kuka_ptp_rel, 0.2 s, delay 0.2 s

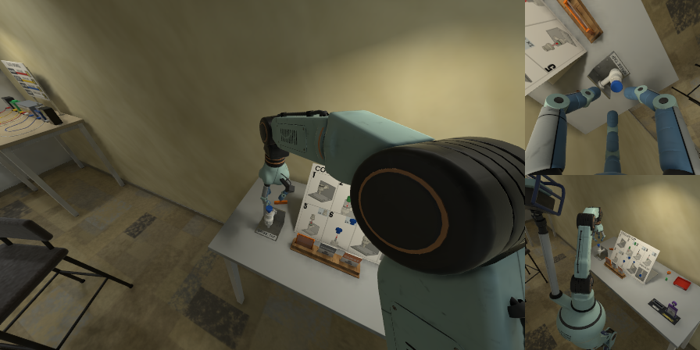R joints -28 24 79 -4 69 -66, 479 250 211, 0 1 -100, -9 100 1, 40, tips 0 -28 147, 24 14 147, -24 14 147. Torso joints 267. Base. Camera 57 222 666, 76 11 -65, 15 -99 0

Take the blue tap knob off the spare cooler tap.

PTP_REL {A1 -0.12, A2 1.49, A3 1.99, A4 -0.12, A5 -3.48, A6 0.38}
GRIP(40.0)
